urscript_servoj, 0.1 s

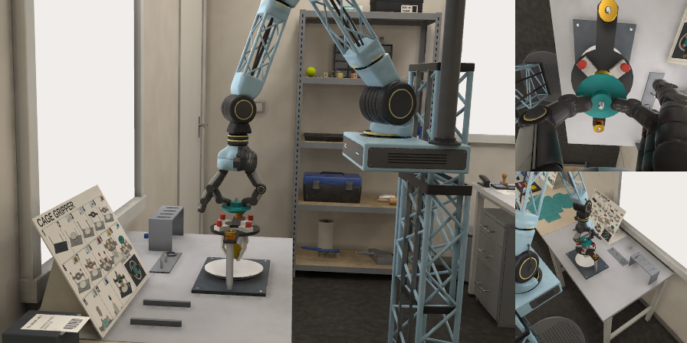R joints -23 33 -1 127 2 20 25, 525 192 211, 0 0 -100, 100 -7 0, 27, tips 0 -26 157, 30 96 176, 0 24 159, -30 102 174. Torso joints 650. Base. Camera 515 1873 574, -3 -99 -15, -100 2 3
servoj([-0.4075, 0.5713, -0.0201, 2.2249, 0.0270, 0.3471, 0.4355])
rq_move(210)
set_thumb([0.000, -0.026, 0.157])
set_index([0.030, 0.096, 0.176])
set_middle([0.000, 0.024, 0.159])
set_ring([-0.030, 0.102, 0.174])
set_torso([0.650])
set_base([0.000, 0.000, 0.0000])

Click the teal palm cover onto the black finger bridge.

servoj([-0.4111, 0.5884, -0.0113, 2.2157, 0.0290, 0.3301, 0.4451])
rq_move(235)
set_thumb([0.000, -0.011, 0.149])
set_middle([0.000, -0.001, 0.146])
set_ring([-0.030, 0.108, 0.170])
set_base([0.000, 0.000, 0.0005])
